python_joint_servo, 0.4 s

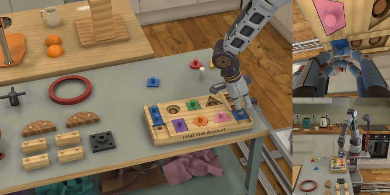R joints 41 11 141 -15 46 71, 458 -207 62, -34 5 -94, -19 -98 1, 9, tips 19 -14 146, 18 12 147, -18 4 144, -18 -7 144. Torso joints 383. Base. Camera 1068 931 1126, -17 -76 -62, -97 26 -5
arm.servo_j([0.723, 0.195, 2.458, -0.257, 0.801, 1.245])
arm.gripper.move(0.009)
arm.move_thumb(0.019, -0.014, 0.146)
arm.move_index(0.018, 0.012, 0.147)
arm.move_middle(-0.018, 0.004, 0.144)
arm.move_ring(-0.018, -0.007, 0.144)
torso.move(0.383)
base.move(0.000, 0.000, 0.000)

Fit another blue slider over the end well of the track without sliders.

arm.servo_j([0.795, 0.231, 2.399, -0.283, 0.813, 1.191])
arm.gripper.move(0.000)
arm.move_thumb(0.019, -0.002, 0.141)
arm.move_index(0.018, -0.006, 0.138)
arm.move_middle(-0.018, -0.008, 0.137)
arm.move_ring(-0.018, 0.004, 0.139)
